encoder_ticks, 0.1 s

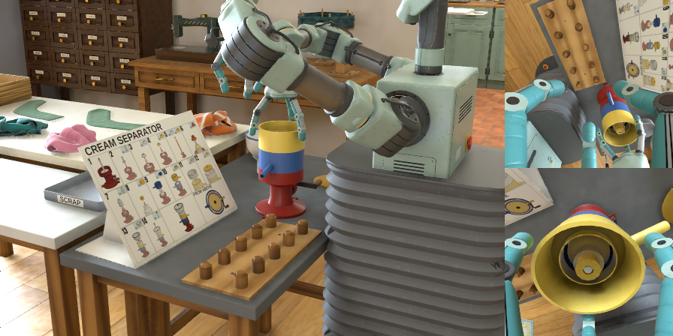R joints 106 15 -83 108 -112 117 20, 398 -2 221, 0 0 -100, -81 -58 0, 142, tips 0 -79 147, 68 39 147, -68 39 147. L joints 135 49 -94 105 -108 142 18, 371 258 382, 0 0 -100, 98 19 0, 67, tips 0 42 146, 36 -21 146, -36 -21 147. Torso joints 225. Base. Camera -326 1525 675, 45 -84 -32, -88 -47 0
3251,2216,1101,3271,778,3382,2272,142,0,-79,147,68,39,147,-68,39,147,3583,2602,981,3245,821,3668,2248,67,0,42,146,36,-21,146,-36,-21,147,225,0,0,2048

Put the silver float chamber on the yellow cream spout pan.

3254,2217,1102,3271,779,3383,2271,142,0,-80,147,68,39,147,-68,39,147,3583,2602,981,3245,821,3668,2248,68,0,42,146,36,-20,146,-37,-21,147,225,0,0,2048
